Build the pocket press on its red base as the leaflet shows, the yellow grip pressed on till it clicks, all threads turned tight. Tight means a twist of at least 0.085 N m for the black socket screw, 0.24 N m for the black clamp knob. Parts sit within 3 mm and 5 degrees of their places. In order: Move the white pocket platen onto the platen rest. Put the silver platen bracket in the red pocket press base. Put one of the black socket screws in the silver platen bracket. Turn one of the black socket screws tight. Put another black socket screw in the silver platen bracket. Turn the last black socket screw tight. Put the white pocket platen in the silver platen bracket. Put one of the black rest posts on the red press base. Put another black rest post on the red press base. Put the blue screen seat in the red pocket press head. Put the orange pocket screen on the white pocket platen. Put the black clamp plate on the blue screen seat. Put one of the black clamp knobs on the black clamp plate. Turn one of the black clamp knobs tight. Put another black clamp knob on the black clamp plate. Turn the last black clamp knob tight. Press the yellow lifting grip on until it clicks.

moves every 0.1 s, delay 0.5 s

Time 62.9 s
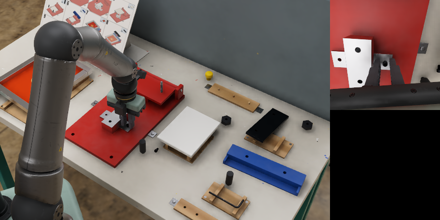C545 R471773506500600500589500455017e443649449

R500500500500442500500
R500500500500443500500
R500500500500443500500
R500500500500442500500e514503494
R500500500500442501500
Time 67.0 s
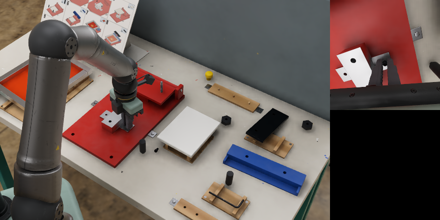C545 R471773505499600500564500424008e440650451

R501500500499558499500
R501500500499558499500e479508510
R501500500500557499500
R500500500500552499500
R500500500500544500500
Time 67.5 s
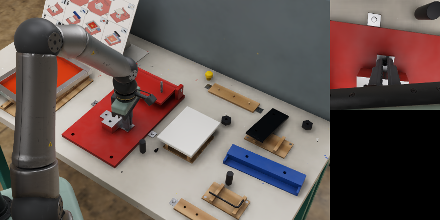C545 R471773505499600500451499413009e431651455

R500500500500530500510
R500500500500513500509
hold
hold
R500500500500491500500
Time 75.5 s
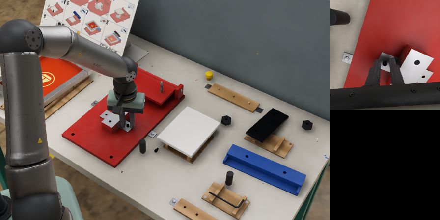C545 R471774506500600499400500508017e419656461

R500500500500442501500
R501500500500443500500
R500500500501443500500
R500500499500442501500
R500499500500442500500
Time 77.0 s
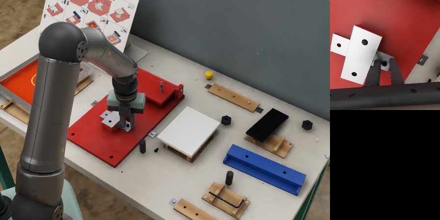C545 R471774505499600500600501497017e446649449

R499500500500442500500
R500500500500442501500
R500500500500443501500
R501500500501443500500
R500500500501448500500
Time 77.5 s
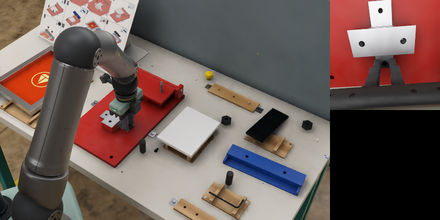C545 R471774505500600500548500588017e454650445

R500500500500456500500e511503496
R500500500500470500500
R500500500500487500500
hold
hold
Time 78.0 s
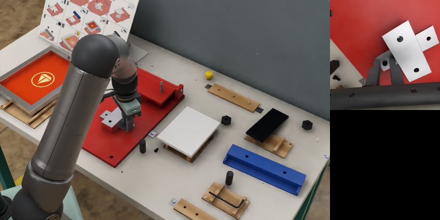C545 R471774505500600500444500583017e464652441

hold
R500500500500500500483
hold
hold
hold
R500500500500509500500
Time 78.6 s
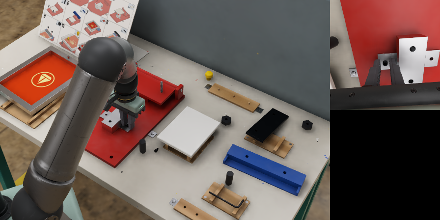C545 R471774505500600500418500557017e467653440

R500500500500523500500
R500500500500538500500
R500500500500549500500
R500500500500555500500
R500500500500557500500
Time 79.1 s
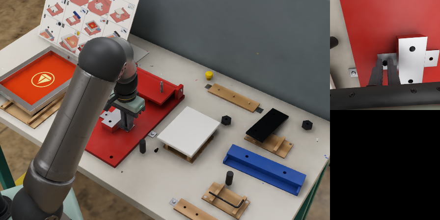C545 R471774506500600500418500557008e467653440

R500500500500558500500
R500500500499558500500
R500500500499558500500e481498509
R500500501499557500500
R500500501500557499500
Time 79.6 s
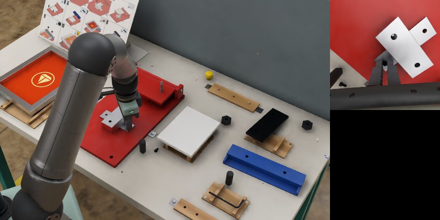C545 R471774505499600500469500595008e461651442

R500500501500557499500
R500500501500557500500
R500500501500558500500
R500500501500558500500
R500500501500557500500
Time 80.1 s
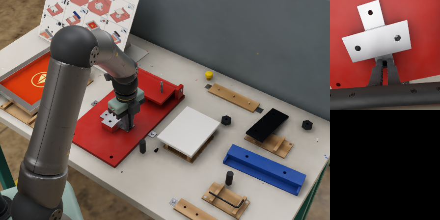C545 R471774505499600500578501562008e452650446

R501500501499557500500
R501500501499558500500
R501500501500558499500e481503509
R501500501500557499500
R501500500500557499500
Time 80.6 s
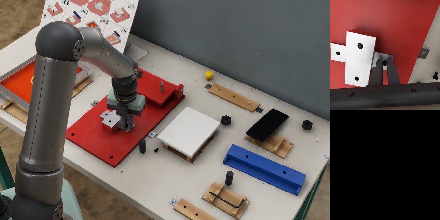C545 R471774505499600500595501468008e444649449

R501500500500558500500
R501500500499558500500
R501500500499558500500
R501500500499557499500
R501500500499557499500e478509510
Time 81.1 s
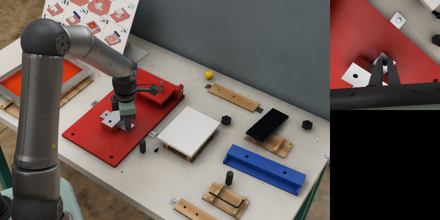C545 R471774505499600500504500400008e435651454

R501500500499553499500
R500500500500544499500
R500500500500529500510
R500500500500513500509
hold
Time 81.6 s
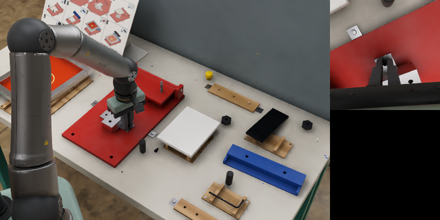C545 R471774506499600500413499451008e426653458

hold
R500500499500491500500
R500500499500477500500
R500500500500462500500
R500501500500450500500
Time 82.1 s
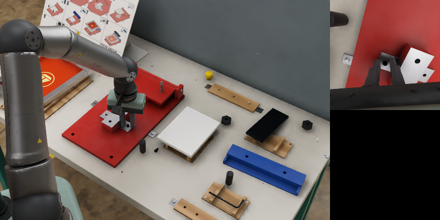C545 R471774506499600500401499517018e419656461

R500500500500444500500
R500500500500443500500
R500500500501443500500
R500500500500443501500e516495493
R500499500500442501500
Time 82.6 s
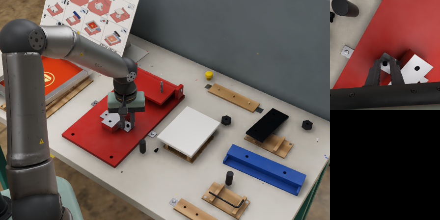C545 R471774505499600500401499485017e422655459

R500500500500442500500
R501500499500443500500
R500500500500443500500
R500500501501442501500
R500500500500442501500
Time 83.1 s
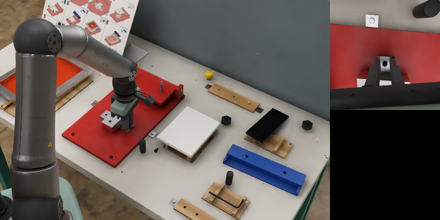C545 R471774505500600500467500406017e432651455

R500500500500443500500
R500500500500443500500e512499495
R500500500500442500500
R500500500500442500500
R500500500500443501500
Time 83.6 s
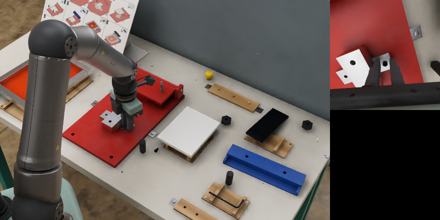C545 R471774505499600500570500428017e441650451

R500500500500443501500
R500500500501442500500
R500500499501442500500
R500500500500443500500e514503494
R500500500500443500500
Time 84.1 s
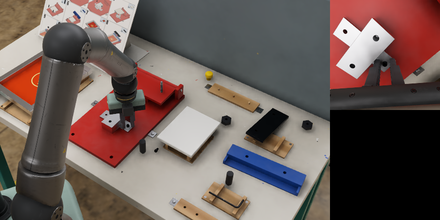C545 R471774506500600499598500519017e449649447

R500500500500442501500
R500500500500442501500
R500501501501447500500
R500500500501457500500e511503496
R500500499500471500500
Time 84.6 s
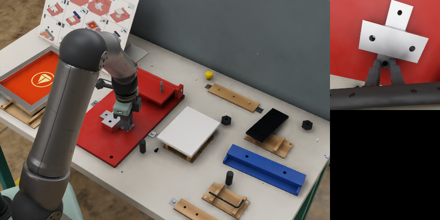C545 R471774505500600500517500599017e458650444

R500500500500487500500
hold
hold
R500500500500500500500
hold
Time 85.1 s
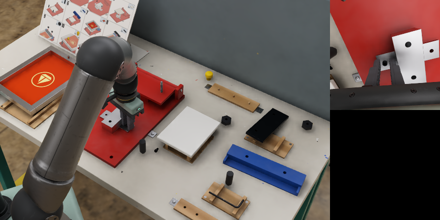C545 R471774506500600500430500572017e467653440

hold
R500500500500500500483
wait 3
R500500500500509500500
R500500500500523500500
R500500500500538500500
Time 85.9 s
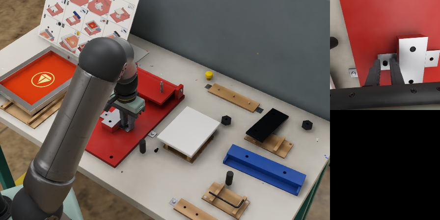C545 R471774505500600500418500557012e468653440

R500500500499549500500
R500500500499555500500
R500500500500557500500
R500500500500558499500
R500500500499558499500
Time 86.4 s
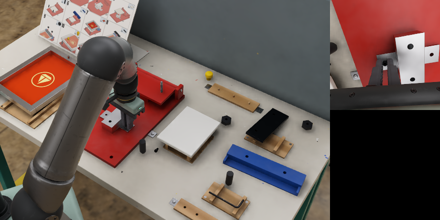C545 R471774505500600500429500570009e466652440

R500500500499557500500
R500500500500557500500e482498508
R500500501500558500500
R500500501500558500500
R500500501500557500500
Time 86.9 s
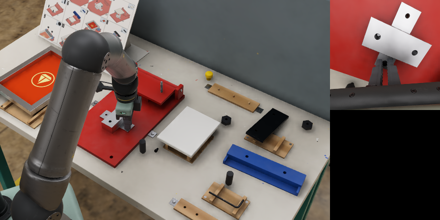C545 R471774505499600500512500599009e458650444

R500500501499557500500
R500500501499558500500
R500500501500558499500
R501500501500558499500
R501500501500557500500e482503508
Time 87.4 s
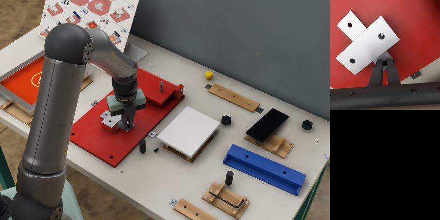C545 R471774505499600500597501523008e448649448

R501500501500557500500
R501500500500557499500
R501500500500558499500
R501500500499558500500
R501500500499558500500
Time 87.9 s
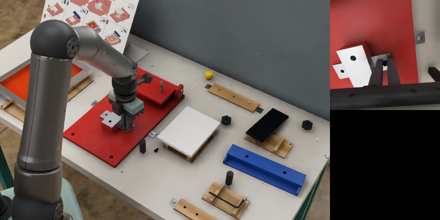C545 R471774505500600500572500431008e440650451

R501500500499558499500
R501500500499557499500
R501500500500557499500
R500500500500553499500
R500500500500544500500e482508509
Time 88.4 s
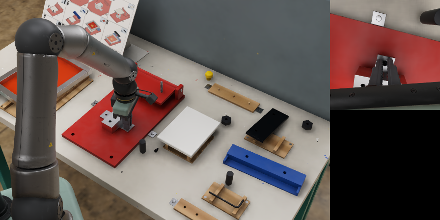C545 R471774505499600500461499408008e431652455

R500500500500529500510
R500500500499513500509
hold
hold
R500500500500492500500
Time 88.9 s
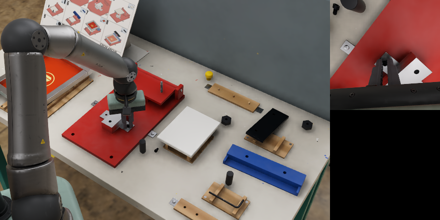C545 R471774505499600500402499482008e421655460

R500500500500478500500
R500500500501463500500
R500500499501452500500
R501500499500446500500
R500500500500445500500
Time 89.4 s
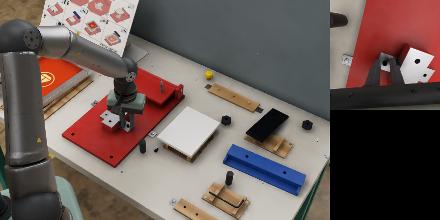C545 R471774506499600499402499518017e418657462

R500500500500444500500
R500500500500444500500
R500500500500445501500
R500499500500445501500
R500499500501444500500
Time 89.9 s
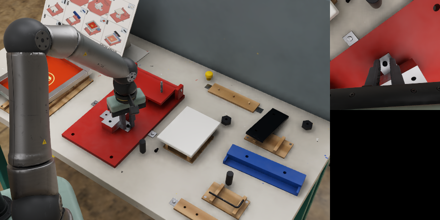C545 R471774505500600500415499448017e425653458

R500500500501444500500
R500500500500444500500e513499495
R500500500500444500500
R500500500500444501500
R500500500500445501500
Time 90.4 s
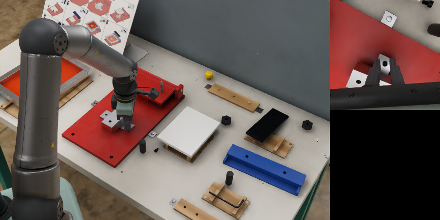C545 R471774505500600499504499400017e435651454

R500501500500445500500
R500500500500444500500
R500500500500444500500
R500500500501444500500
R500500500501444500500e512501494
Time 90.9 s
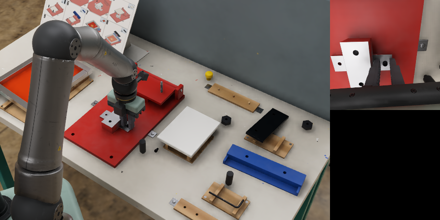C545 R471774505500600500585500447017e443650450

R500500500500445500500
R500500500500449500500
R501500500500458500500
R500500500500472500500
R499500500500488500500
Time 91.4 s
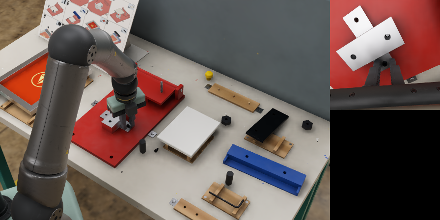C545 R471774506500600500587500549017e452650446

hold
hold
hold
R500500500500500500483
hold
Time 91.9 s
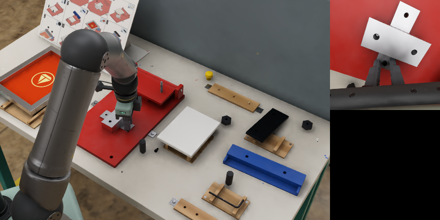C545 R471774506500600500511500599017e458651444

hold
hold
R500500500500508500500
R500500500500522500500
R500500500500535500500
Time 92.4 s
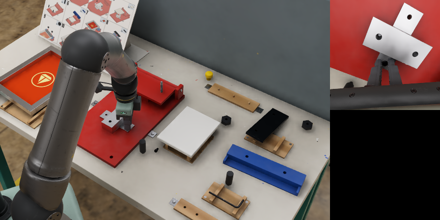C545 R471774505500600500509500600012e458651444

R500500500500547500500
R500500500500553500500
R500500500500555500500
R500500500500555500500
R500500500499555500500
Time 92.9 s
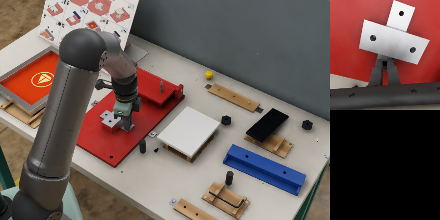C545 R471774505500600500531500595008e457650444

R500500500499555500500e482500509
R500500500500555500500
R500500500500555499500
R500500500499555500500
R500500500499555500500
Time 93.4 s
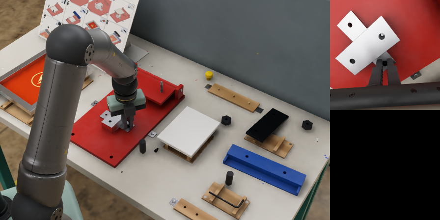C545 R471774505499600500597501524008e450650447

R500500500500555500500
R500500500500555499500
R500500500499555500500
R500500500499556500500
R501500500500556500500e481505509
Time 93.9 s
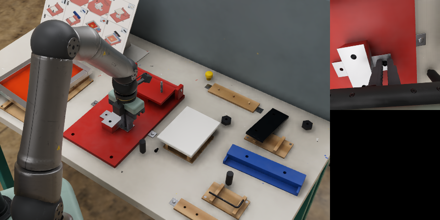C545 R471774505499600500569500427008e441650451

R500500500500555499500
R500500500500555499500
R500500500500555500500
R500500500500554500500
R500501500499549500500
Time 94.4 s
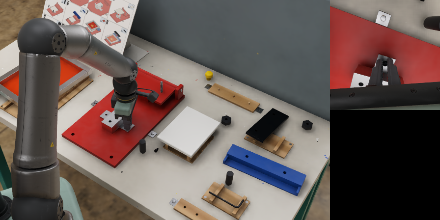C545 R471774505499600499481499402009e433651455

R500501501499541500500
R500501500500530500500
R500501500500519499500
R500501500500511499500
R500501500500505500500
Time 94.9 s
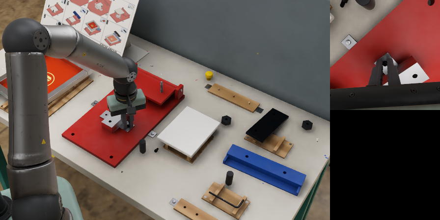C545 R471774505499600500403499476009e423654459

hold
hold
R500501500500500500510
R500501500500500500509
hold
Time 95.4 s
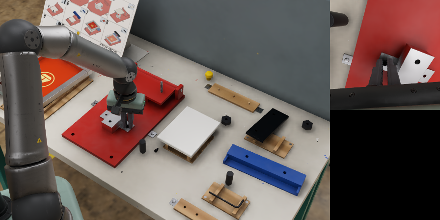C545 R471774505500600500401500516008e418656461

R500500500
hold
hold
R500491500
R500480500500497500500
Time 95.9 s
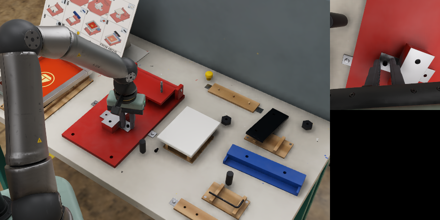C545 R471774505500600500402500518017e418657461

R501466499499488500500
R503455497498477500500
R504450495497467500500
R506451493497460500500
R509455489497456499500
R512460485497454499500e509485469
R516468481497453498500
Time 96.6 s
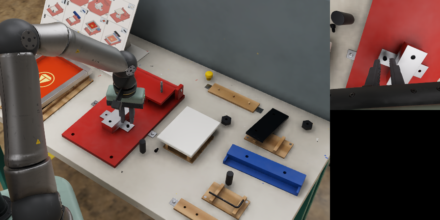C545 R471766505500600499400500510017e418653456

R520477477498453497500
R524489472499453497500
R524502472499453497500
R522516476499453497500
R518526480500453497500
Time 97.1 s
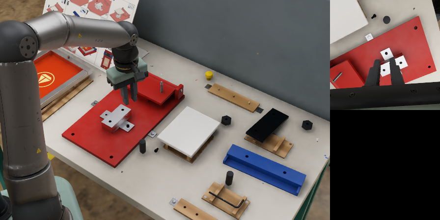C545 R474742501503600496416500445017e423642439

R514534485500453497500
R510539490501453496500
R507543495502455497500
R504544497502458498500
R503543499502464498500
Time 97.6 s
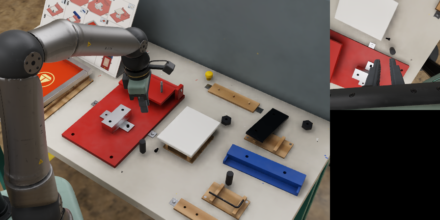C545 R486735488511599499491500400017e430637424

R501539500502470498500
R500530500502480499500
R500519500501490500500
R499509500
R500503500500499500500
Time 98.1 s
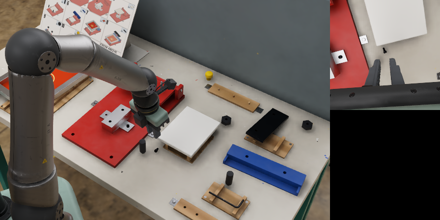C545 R492759481511598514576500435017e437639429

R500500500e497500503
hold
hold
R500505501500498501500
R500510502501496501500
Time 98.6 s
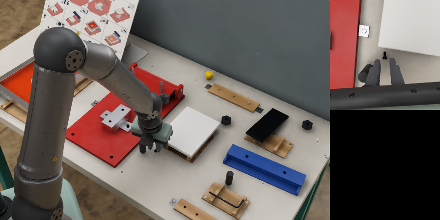C545 R493773481507598519592500462017e447643435

R500512502501497501500
R500510500500498501500
R500506501500498500500
hold
hold
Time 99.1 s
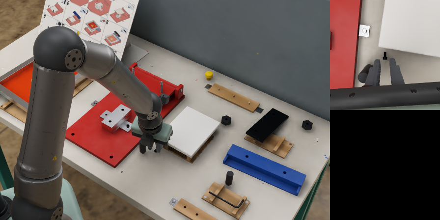C545 R493774482507598519593501463017e447644436

hold
R500500500500500500497
hold
R500500500500500500497
hold
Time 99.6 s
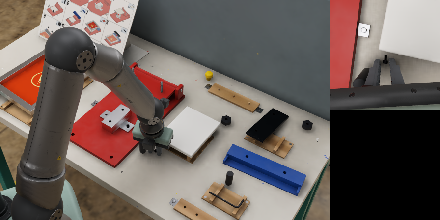C545 R493778482505598520594502467017e452645438

R500500500500500500497
hold
hold
hold
R500499498500500500497
